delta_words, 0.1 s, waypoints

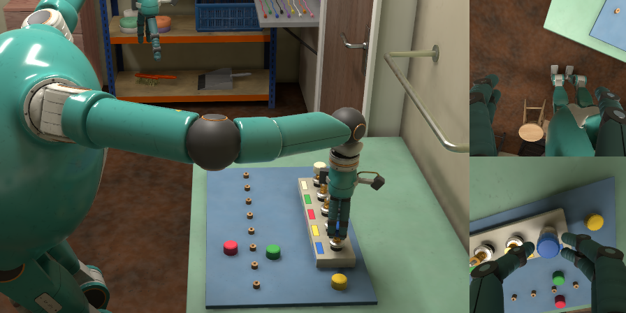R 215 784 1109, 0 100 1, -20 1 -98, 36, tips 0 -27 145, 12 26 147, -12 26 146. L -224 567 1618, 0 100 0, 33 0 -94, 126, tips 0 75 145, 12 -74 147, -12 -74 147. Base. Camera 880, 0 49 87, 100 0 0

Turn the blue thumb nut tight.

R left 1 away 1 ccw 27 close 1t500501500i500501500m500499500 L right 0 B500500500
